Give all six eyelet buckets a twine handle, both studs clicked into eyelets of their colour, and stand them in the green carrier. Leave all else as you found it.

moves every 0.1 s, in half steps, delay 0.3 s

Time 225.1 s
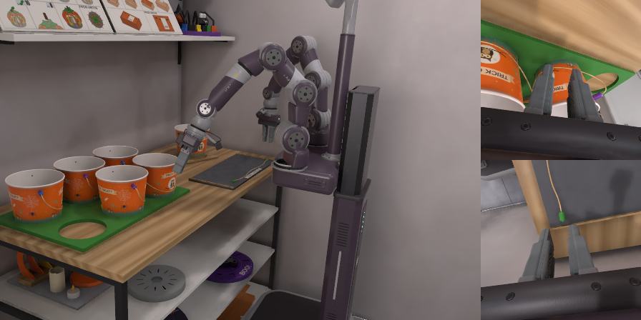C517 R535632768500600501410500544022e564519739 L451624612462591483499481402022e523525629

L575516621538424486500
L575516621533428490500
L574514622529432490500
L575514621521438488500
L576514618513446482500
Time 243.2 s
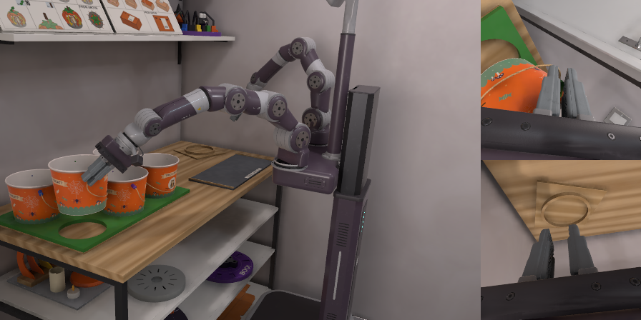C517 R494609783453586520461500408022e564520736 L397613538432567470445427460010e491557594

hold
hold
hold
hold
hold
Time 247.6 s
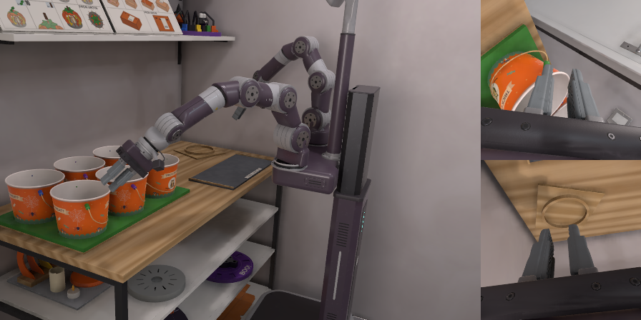C517 R495608782454586519461500408022e566519735 L411613537432567470445427460022e501551596

R525458492500500500540 L526456512500500500540
R530450489500500500518 L531448514500500500518
R529456490 L528452511
R521468494 L521466507
R510482497 L512482505
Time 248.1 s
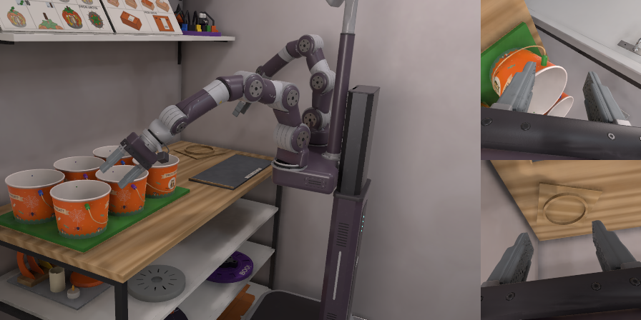C517 R500600780453586520461500408080e573517730 L415605539432567470445427460080e506544599

hold
hold
hold
hold
hold
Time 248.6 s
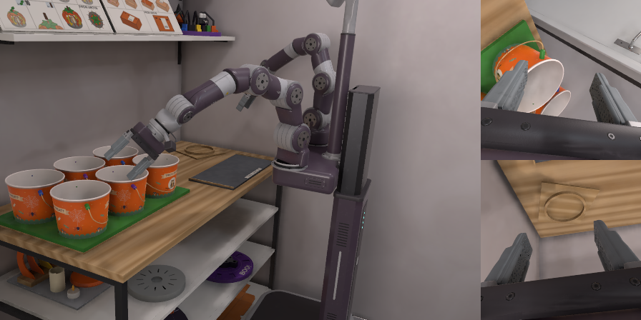C517 R502596779454586520461500408080e576516727 L418600540433567470445427460080e508541600

hold
hold
hold
hold
hold
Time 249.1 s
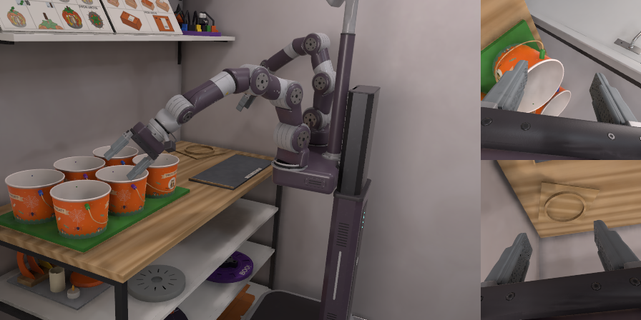C517 R502596779454586520461500408080e576516727 L418600540433567470445427460080e508541600

hold
hold
hold
hold
hold
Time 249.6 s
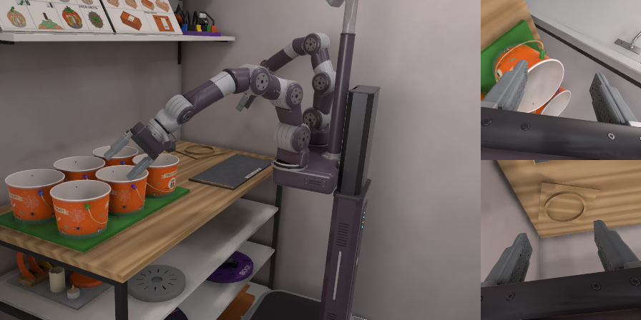C517 R502596779454586520461500408080e576516727 L418600540433567470445427460080e508541600

done
